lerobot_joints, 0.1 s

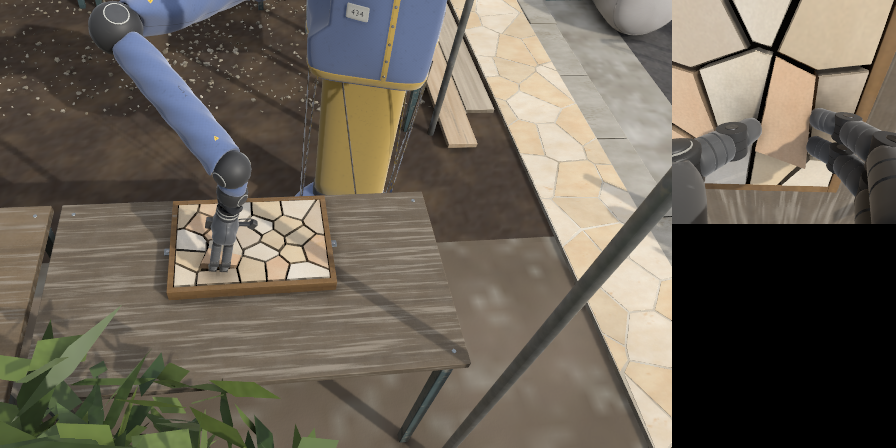R joints 93 43 -116 103 -74 -13 135, 745 -343 72, 8 -20 -98, 97 25 3, 45, tips 0 -33 176, 15 34 177, -15 34 178. Torso joints 772. Base. Camera 1591 -15 1369, -62 -1 -79, -12 99 9
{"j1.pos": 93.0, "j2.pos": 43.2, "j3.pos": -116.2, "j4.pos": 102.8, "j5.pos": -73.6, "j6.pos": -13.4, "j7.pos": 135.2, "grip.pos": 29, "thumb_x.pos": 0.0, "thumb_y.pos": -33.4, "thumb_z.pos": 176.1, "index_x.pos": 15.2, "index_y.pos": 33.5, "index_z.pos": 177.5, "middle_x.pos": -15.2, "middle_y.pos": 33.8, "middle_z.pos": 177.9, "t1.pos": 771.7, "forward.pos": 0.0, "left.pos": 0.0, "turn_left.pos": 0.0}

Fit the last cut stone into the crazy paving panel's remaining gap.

{"j1.pos": 93.0, "j2.pos": 43.2, "j3.pos": -116.4, "j4.pos": 102.9, "j5.pos": -73.3, "j6.pos": -13.5, "j7.pos": 135.2, "grip.pos": 19, "thumb_x.pos": 0.0, "thumb_y.pos": -14.7, "thumb_z.pos": 170.5, "index_x.pos": 15.2, "index_y.pos": 18.8, "index_z.pos": 173.5, "middle_x.pos": -15.2, "middle_y.pos": 18.2, "middle_z.pos": 174.3, "t1.pos": 771.5, "forward.pos": 0.0, "left.pos": 0.0, "turn_left.pos": 0.0}
